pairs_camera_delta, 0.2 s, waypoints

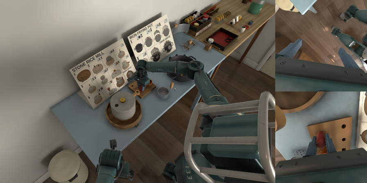R 23 -25 1237, -1 60 80, -70 -57 42, 24. L -87 343 741, -1 61 79, 99 12 -7, 110. Base. Camera 1032, 1 -60 -80

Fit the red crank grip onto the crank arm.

R: position x=+0 y=-34 z=-52 rotation rx=-0.2 ry=+0.2 rz=-0.1 grip=-24 | L: position x=+0 y=+1 z=+0 rotation rx=+0.8 ry=+0.0 rz=+0.0 | base forward=+0 left=+0 turn_left=+0.0
